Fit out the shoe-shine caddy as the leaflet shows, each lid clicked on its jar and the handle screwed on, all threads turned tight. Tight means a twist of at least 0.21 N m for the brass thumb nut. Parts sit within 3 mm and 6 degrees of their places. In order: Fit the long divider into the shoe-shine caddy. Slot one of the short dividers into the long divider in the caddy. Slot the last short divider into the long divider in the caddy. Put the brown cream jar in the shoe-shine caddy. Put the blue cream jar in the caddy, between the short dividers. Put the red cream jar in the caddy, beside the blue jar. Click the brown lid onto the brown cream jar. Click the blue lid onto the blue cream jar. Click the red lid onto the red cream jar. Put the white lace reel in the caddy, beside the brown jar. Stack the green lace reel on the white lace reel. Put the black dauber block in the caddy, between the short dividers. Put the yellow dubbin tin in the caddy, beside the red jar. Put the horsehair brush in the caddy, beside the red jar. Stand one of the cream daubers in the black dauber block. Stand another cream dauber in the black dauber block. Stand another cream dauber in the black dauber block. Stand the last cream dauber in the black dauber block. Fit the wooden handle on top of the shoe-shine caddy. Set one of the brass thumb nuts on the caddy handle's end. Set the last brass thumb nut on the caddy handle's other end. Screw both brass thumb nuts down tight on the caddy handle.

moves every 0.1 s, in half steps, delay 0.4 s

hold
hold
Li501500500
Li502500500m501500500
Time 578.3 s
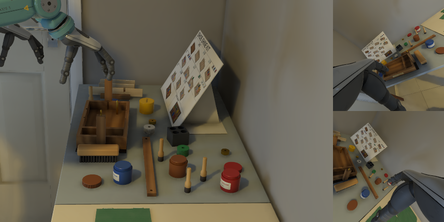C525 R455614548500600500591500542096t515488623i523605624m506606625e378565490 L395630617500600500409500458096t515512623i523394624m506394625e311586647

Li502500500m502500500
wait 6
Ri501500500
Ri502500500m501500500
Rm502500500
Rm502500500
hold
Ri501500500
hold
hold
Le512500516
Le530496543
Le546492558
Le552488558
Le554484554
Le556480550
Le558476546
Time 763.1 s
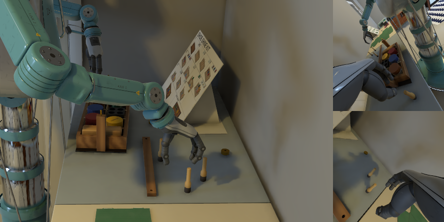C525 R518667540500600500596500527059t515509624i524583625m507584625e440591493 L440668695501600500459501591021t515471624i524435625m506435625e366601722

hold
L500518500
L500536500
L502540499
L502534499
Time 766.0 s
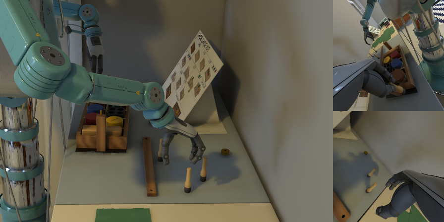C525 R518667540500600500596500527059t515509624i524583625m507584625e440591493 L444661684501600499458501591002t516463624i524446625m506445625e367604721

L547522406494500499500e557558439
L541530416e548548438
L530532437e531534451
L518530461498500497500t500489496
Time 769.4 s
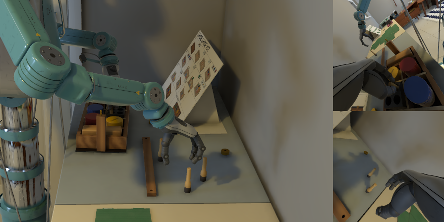C525 R518667540500600500596500527059t515509624i524583625m507584625e440591493 L462677647501600497459503591010t515467624i524442625m506440625e389625701

L502476499t500504500i500495500m500496500
L505454494
L522454476500498500500
L539466455501496502500e542518460
L553482434501494502500e556524438
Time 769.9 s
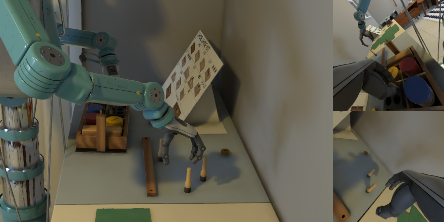C525 R518667540500600500596500527059t515509624i524583625m507584625e440591493 L462677647501600497458503591012t515467624i524440625m506439625e389625701

L563498421501492502500
L568506418501492502500
L568506418502492499500e580500449
L567506416502492499500e588488470
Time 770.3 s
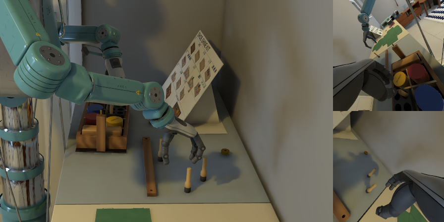C525 R518667540500600500596500527059t515509624i524583625m507584625e440591493 L466668642501600497457503590020t515471624i524435625m506436625e394626698

L568506418502492499500e593478474
L568506418500492500500e592472465
L569506419500492500500e579472445
L566508422500492500500e564472426
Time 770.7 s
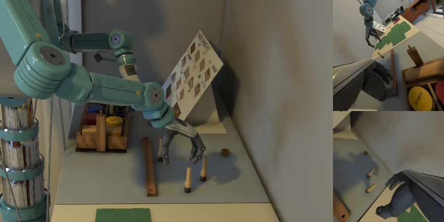C525 R518667540500600500596500527059t515509624i524583625m507584625e440591493 L480669625500600498452501588020t515471624i524435625m506436625e410629684

L560508424500494500500e558466428
L547506439500494497500e552464450
L534506462e539470472
L517504482499498498500e520484487
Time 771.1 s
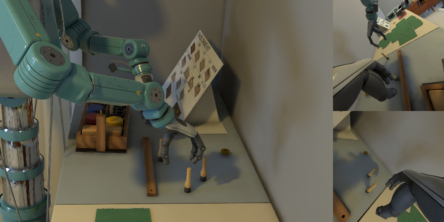C525 R518667540500600500596500527059t515509624i524583625m507584625e440591493 L495670608500600500447500585021t515471624i524435625m506436625e429623675

L505502494
hold
hold
L501520502e504498502
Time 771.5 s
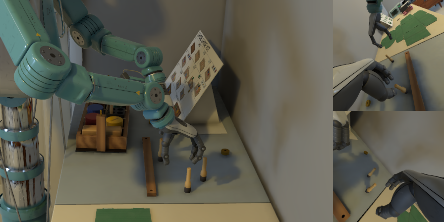C525 R518667540500600500596500527059t515509624i524583625m507584625e440591493 L505672595500600501444499583021t515471624i524435625m506436625e440616663

L501538502e510494503
L500542500e513492500
L500534500e512490499
L500520500
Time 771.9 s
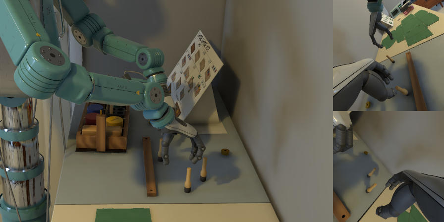C525 R518667540500600500596500527059t515509624i524583625m507584625e440591493 L506672594500600500443500582021t515471624i524435625m506436625e441616662

L500508500
hold
Lt500498500i500502500m500503500
Lt500496500i500504500m500505500
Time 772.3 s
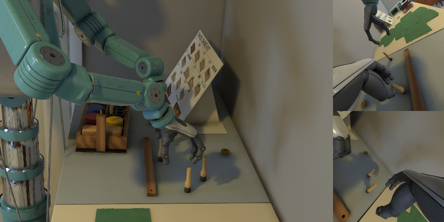C525 R518667540500600500596500527059t515509624i524583625m507584625e440591493 L506680594500600500443500582021t515471624i524435625m506436625e444614662

hold
Lt500497500i500504500m500505500
Lt500497500i500504500m500505500
Lt500497500i500504500m500505500
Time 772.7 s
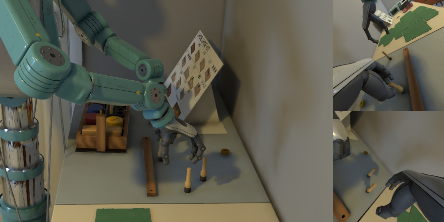C525 R518667540500600500596500527059t515509624i524583625m507584625e440591493 L506681594500600500443500582020t515471624i524435625m506436625e444614662

Lt500497500i500505500m500505500
Lt500497500i499505500m500505500
Lt500501500i499503500
Lt500496499i499501499m500501499
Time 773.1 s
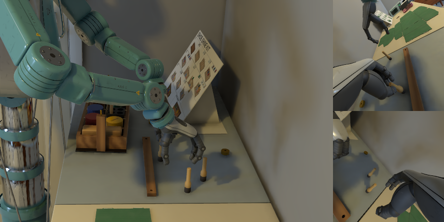C525 R518667540500600500596500527059t515509624i524583625m507584625e440591493 L506681594500600500443500582010t515466624i524440625m506443626e444614662

Lt501490496i499503498m500502497
Lt502486495i499504498m500504497
L500496503t501488496i499505498
L500480510500498500500t501490497i498507497
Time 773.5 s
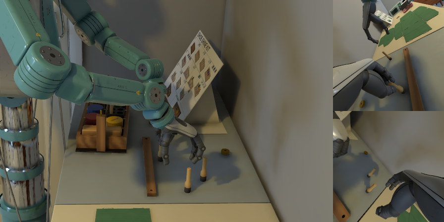C525 R518667540500600500596500527059t515509624i524583625m507584625e440591493 L506681594500600500443500582004t515465624i524444626m506447626e444614662

L501466524500496500500i498508497
L502466556499494498500i498509497
L503472586497490500500
L495476602497486500500
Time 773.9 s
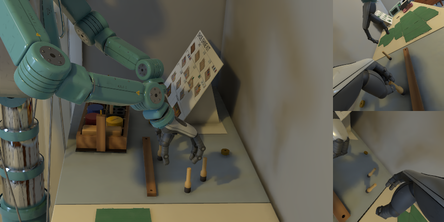C525 R518667540500600500596500527059t515509624i524583625m507584625e440591493 L506681594500600500443500582001t515462623i524443625m506449624e444614662

L484474605499486498500
L471474600499486498500
L459474594499484498500
L444474588500484500500
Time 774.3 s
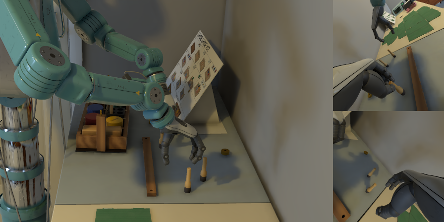C525 R518667540500600500596500527059t515509624i524583625m507584625e440591493 L506674605501600499440501580000t515462623i524443625m506450624e441616675

L432474579498484501500
L421476568497484500500
L412478560499484498500
L408482548499486498500i498509497m500501500
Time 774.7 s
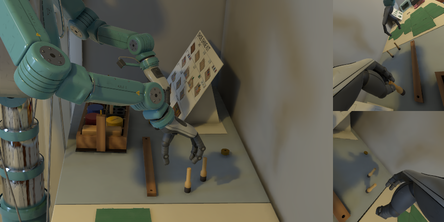C525 R518667540500600500596500527059t515509624i524583625m507584625e440591493 L501668627503600498431503572000t515462623i524443625m506450624e431618694

L409488536498488501500
L430506523498492501500
L456518511500494500500
L481516505
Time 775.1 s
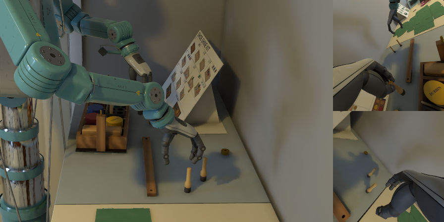C525 R518667540500600500596500527059t515509624i524583625m507584625e440591493 L485662642504600497423505564000t515462623i524443625m506450624e413617710

L494506502
hold
hold
L500504500497500500500
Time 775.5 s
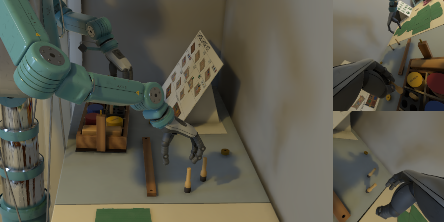C525 R518667540500600500596500527059t515509624i524583625m507584625e440591493 L470663647505600496419506558000t515462623i524443626m506449624e399615717

L501506502494500499500
L501508502493500500500
L500508500493500500500
L500510500
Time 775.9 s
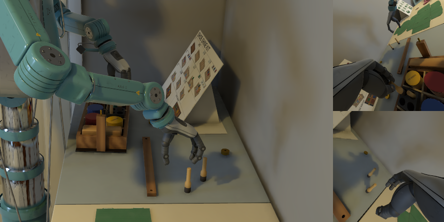C525 R518667540500600500596500527059t515509624i524583625m507584625e440591493 L469663648505600496419506558000t515462623i524443626m506449624e398614717

L500510500
L499510498
L500508500
L500506500i498510496
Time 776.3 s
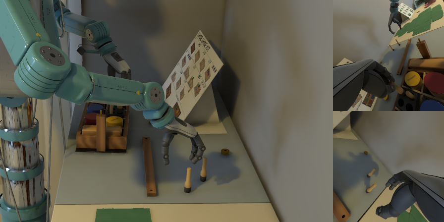C525 R518667540500600500596500527059t515509624i524583625m507584625e440591493 L469665648505600492418509557000t515462623i524443626m506450624e397614718

L500502500
hold
hold
L498520501
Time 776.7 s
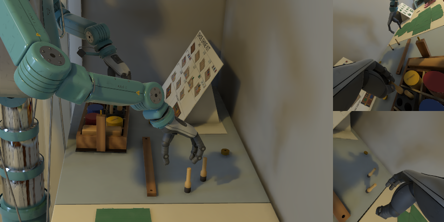C525 R518667540500600500596500527059t515509624i524583625m507584625e440591493 L469667648505600491418509557000t515462623i524443626m506450624e397614718

L500540500m500500501
L500546500
L501542502t501493498i498507498
L500526500t500498499i499502499m500500499
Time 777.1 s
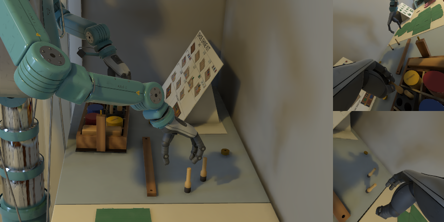C525 R518667540500600500596500527059t515509624i524583625m507584625e440591493 L469668648505600491419509557000t515462623i525444625m506450624e397614718

Lt500501500i500499500
Lt500501500i500499500m500498500
Lt500502500i500499500m500497500
Lt500502500i500498500m500496500
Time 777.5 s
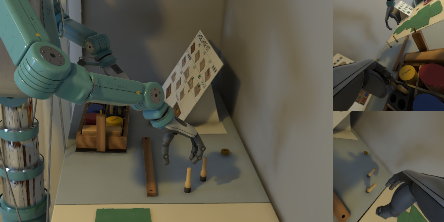C525 R518667540500600500596500527059t515509624i524583625m507584625e440591493 L469677648505600492418509557000t515462623i525443626m506450625e396616716

Lt500503500i500498499
Lt500502500
Lm500494501
Lt501500501i499499501
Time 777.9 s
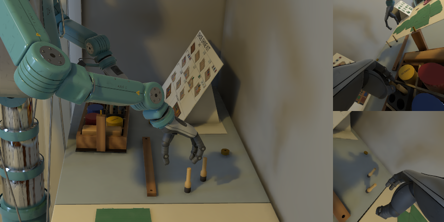C525 R518667540500600500596500527059t515509624i524583625m507584625e440591493 L469677648505600491419509557005t515464623i525441626m506448624e396616715

Lt501500501
Li499500500m500498500
Lt500501500
R502500503500502500500 L500496500
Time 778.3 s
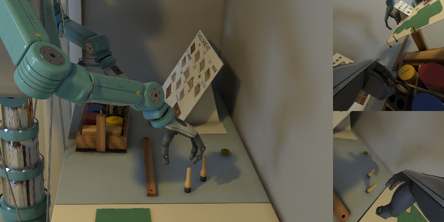C525 R518667540500600500596500527059t515509624i524583625m507584625e440591493 L469677648505600491419509557010t514466623i525439625m506443625e396616715

R515504519500508500500 L501476502
R530510540500516500500t500503500i500497500m500497500 L508456504500498500500
R549514564500524500500t500508500i500491500m500491500 L530452510500488500500
R558516579500530500500t500512500i500488500m500488500 L555456519500478503500
R561516584499532498500t500511500i500488500m500488500 L567462529501470504500
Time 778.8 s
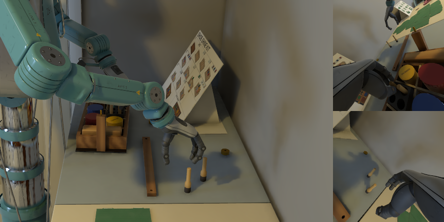C525 R518667541500600500597500525059t515509624i524583625m507584625e440591493 L469676648505600492418509557013t515467624i524439625m506439625e396616715

R561516580499532498500t500510500i500489500m500489500 L571468537502464506500e538508484
R547512565499526498500t500509500i500495500m500495500 L564472541502462506500
R533508543499518498500t500503500i499496500m500496500 L556470548502464503500
R516504521i499499500m500499500 L546470550502464503500
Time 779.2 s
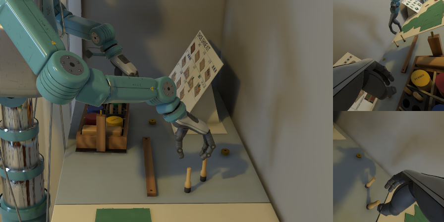C525 R529670555499600501600501507040t515518625i524573625m507574625e448599506 L477666651505600492413508548013t515467624i524439625m506439625e399616716

Rt500504499i499496500m500496499 L534470555502462503500
Rt500502500i500499500m500499500 L525470559504462502500
R500500500500500500500t500506499i500498499m500497499 L516472563504464502500
Rt500500501i501501500m500501500 L505472569502464503500
